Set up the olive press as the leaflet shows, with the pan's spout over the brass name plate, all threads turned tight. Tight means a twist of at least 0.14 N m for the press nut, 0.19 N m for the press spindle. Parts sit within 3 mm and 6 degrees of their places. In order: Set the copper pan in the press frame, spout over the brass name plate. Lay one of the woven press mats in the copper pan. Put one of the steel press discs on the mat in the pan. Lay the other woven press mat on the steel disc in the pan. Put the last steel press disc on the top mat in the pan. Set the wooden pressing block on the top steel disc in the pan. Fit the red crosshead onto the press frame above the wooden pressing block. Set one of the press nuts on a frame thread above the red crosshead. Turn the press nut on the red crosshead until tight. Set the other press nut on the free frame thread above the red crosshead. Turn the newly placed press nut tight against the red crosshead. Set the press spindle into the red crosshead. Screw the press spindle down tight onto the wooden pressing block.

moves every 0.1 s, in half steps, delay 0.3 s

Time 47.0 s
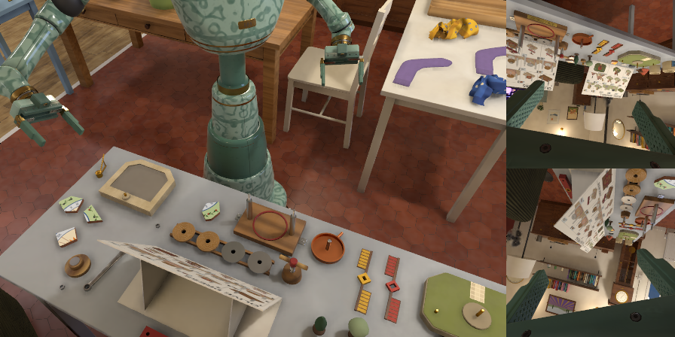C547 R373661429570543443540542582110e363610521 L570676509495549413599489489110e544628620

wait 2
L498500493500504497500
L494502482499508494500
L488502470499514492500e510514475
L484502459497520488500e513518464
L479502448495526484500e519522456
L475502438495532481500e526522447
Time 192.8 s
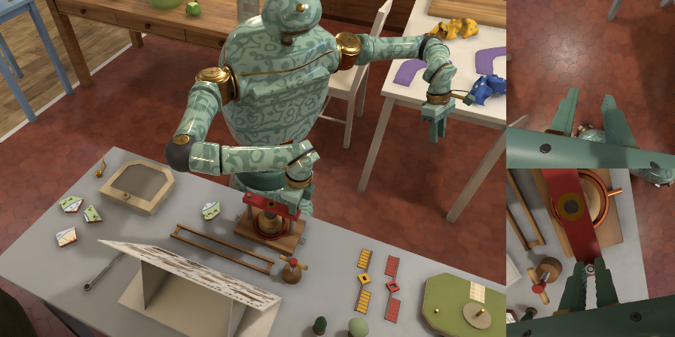C547 R526715409500600500552500585012e454658412 L646704472521594473421501438030e653668555

R500504503500610500500
R500502503500610500500e504464505
R500502503500610500500
R500502503500610500500
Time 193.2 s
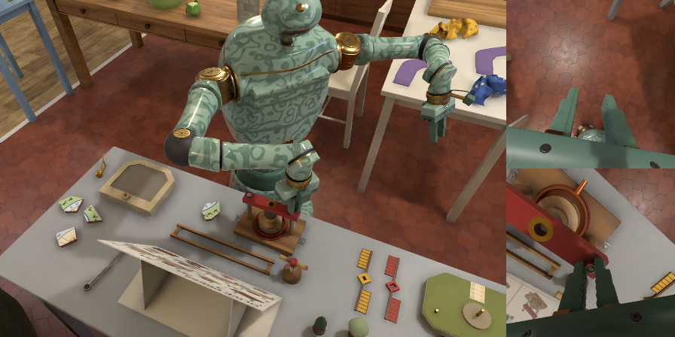C547 R526715410500600500593500536012e454654412 L646704472521594474421501438030e653668555

R500502503500610500500
R500502503500608500500
R500502503500610500500
R500502503501610498500e509466507
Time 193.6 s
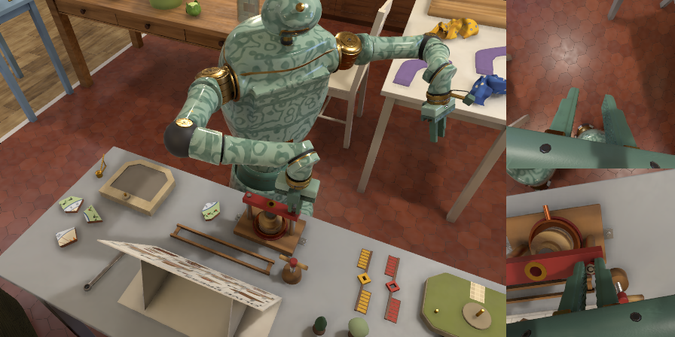C547 R527715410500600500585500448012e456646414 L646704472521594474421501438030e653668555

R500500503501610498500
R499500502500610500500
R500500503500608500500
R500500503500608500500
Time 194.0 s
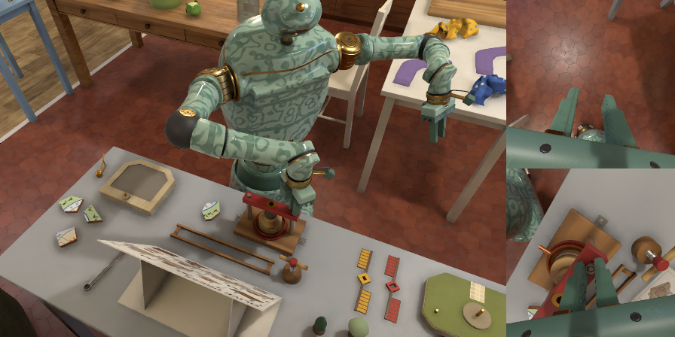C547 R527715410500600500522500402012e458639415 L646704472521594473421501438030e653667555

R499500504500608500500e508484506
R499500504500610500500e500500500
R499500504501608498500e494506498
R499500504501608498500e494506498
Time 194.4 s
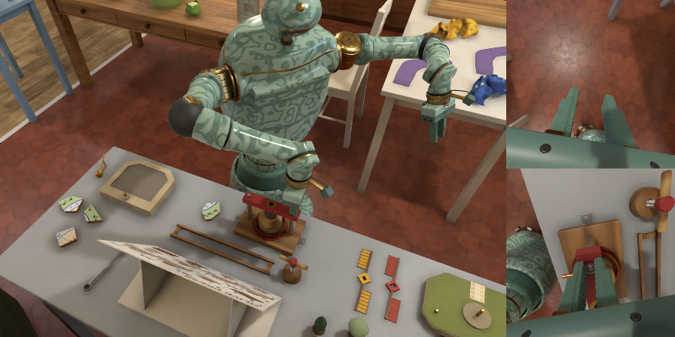C547 R527715410500600500453500412012e460634417 L646704472521594474421501438030e653667555

R499500504501608498500e497500500
R499498504501608498500e497500500
R499498504501608498500
R499498504501602498500
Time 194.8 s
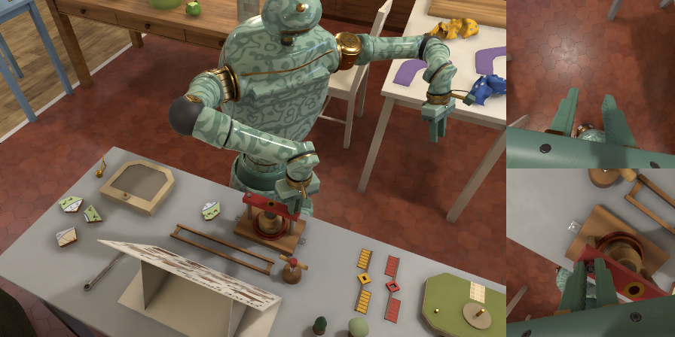C547 R527716410500600500402500483012e460633417 L646704472521594474421501438030e653668555

R499498504500564500500
R499498504500524500500
hold
hold
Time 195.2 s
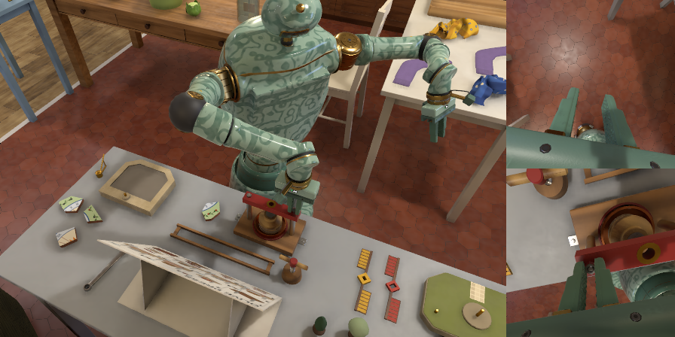C547 R526716410500600500416500554012e462630419 L646704472521594474421501438030e653668555

R499498504500498500512
hold
R499498502500492500500
R500498500500454500500
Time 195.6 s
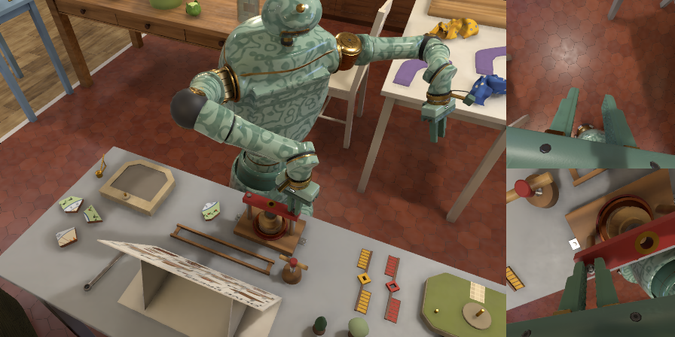C547 R526716410500600500419500558012e462630419 L646704472521594474421501438030e653668555

R500500500500414500500
R500500500500396500500
R500500500500392500500
R500500500500392500500
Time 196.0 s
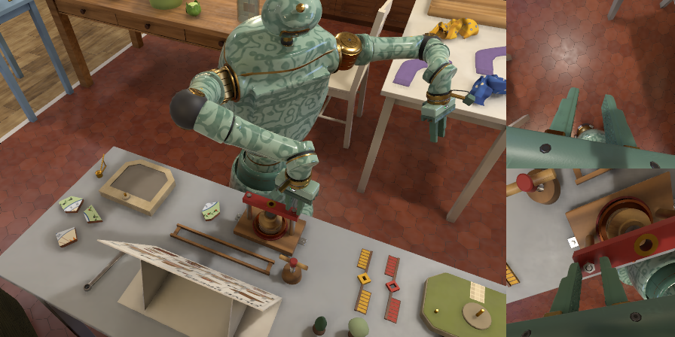C547 R527715410500600500411500546024e461631418 L646704472521594473421500438030e653668555

R500500500500392500500
R499498502500392500500
R499498502500392500500
R500500500499390502500
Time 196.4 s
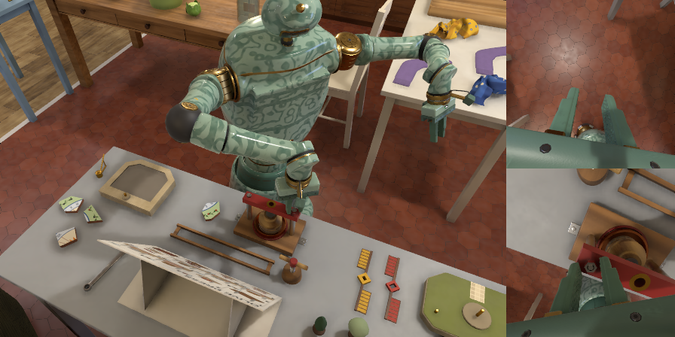C547 R527715410500600500405501470024e458639415 L646704472521594473421500438030e653668555

R500500500499390502500
R500500500500392500500
R499500502500392500500
R499500502500392500500
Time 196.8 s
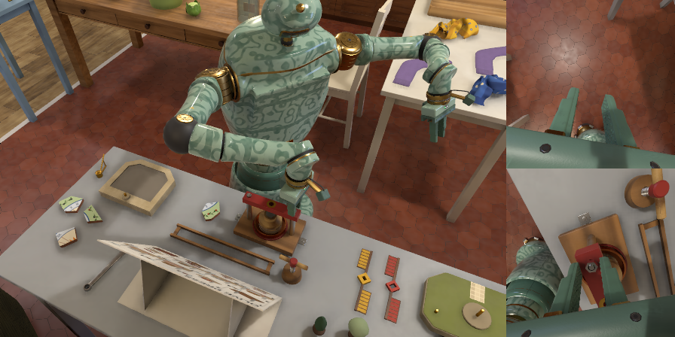C547 R527715410500600500465500406024e455648413 L646704472521594473421500438030e653668555

R499500502500392500500
R500500500500392500500
R500500500500392500500
R499500502500392500500
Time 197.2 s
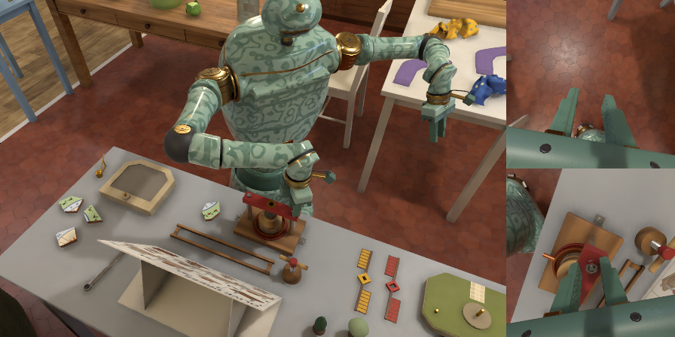C547 R526715410500600500534500406024e455653412 L646704472521594473421501438030e653668555

R499500502500392500500
R499500502500392500500
R502500501500392500500
R502498501500392500500
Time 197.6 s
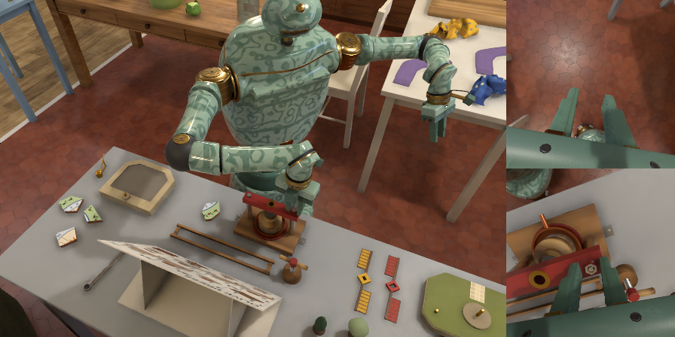C547 R526715410500600501595500469024e454661412 L646704472521594474421500438030e653668555

R500498500500392500500
R499500502498392499500
R499500502501390498500
R499500502500390500500
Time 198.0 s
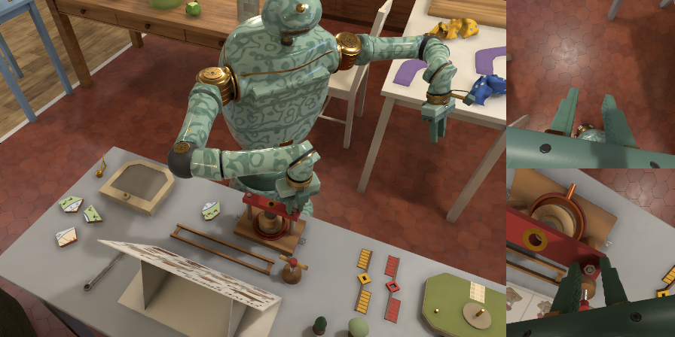C547 R527715410500600501593500538024e455666412 L646704472521594474421501438030e653668555

R500500500500398500500
R502500501500438500500
R500500500500478500500
R499498502
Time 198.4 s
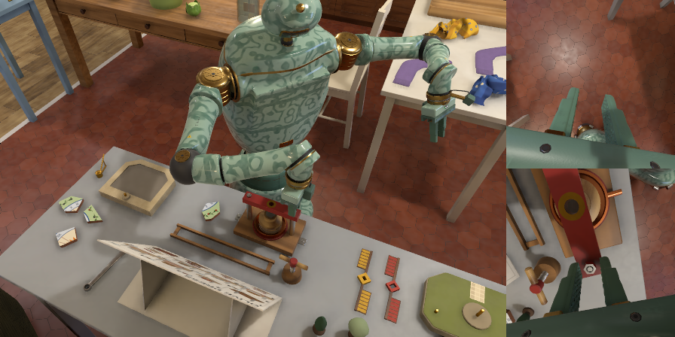C547 R526715410500600500527500596024e456674412 L646704472521594474421501438030e653668555

hold
R499498502500500500484
R500500500
hold
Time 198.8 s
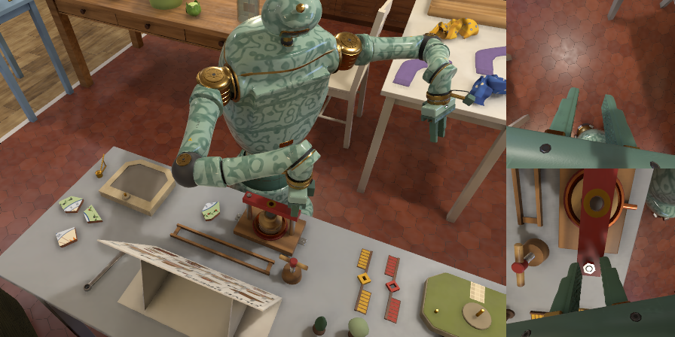C547 R527715410500600500509500600024e456674412 L646704472521594474421501438030e653668555

hold
R499500504501508498500
R499500504501544498496
R499500504500582500500
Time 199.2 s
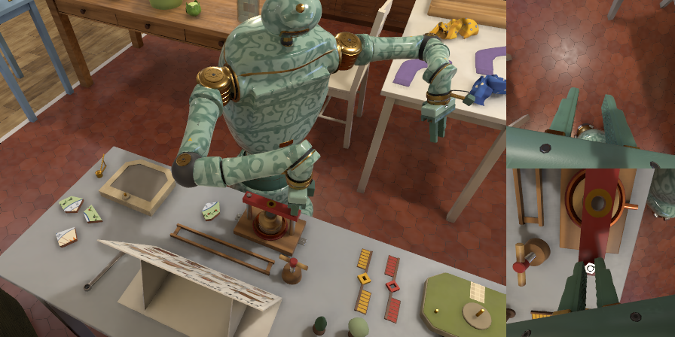C547 R526715409500600500509500600012e456674412 L646704472521594474421501438030e653668555

R499500504500602500500
R499500504502606501500
R499498504502606501500
R499498504500608500500
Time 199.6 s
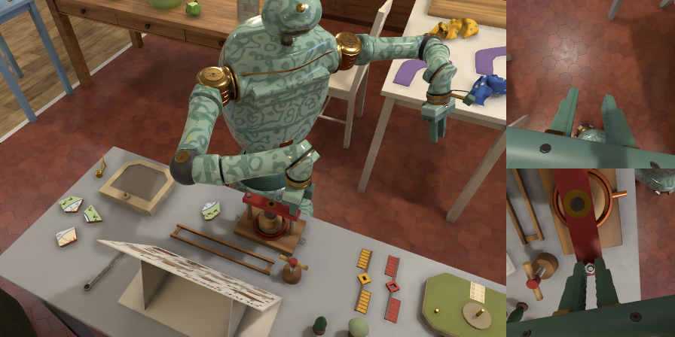C547 R526715409500600500547500588012e455672412 L646704472521594474421501438030e653668555

R499498504500608500500
R498498503500608500500
R498498503500608500500
R498498503500606500500
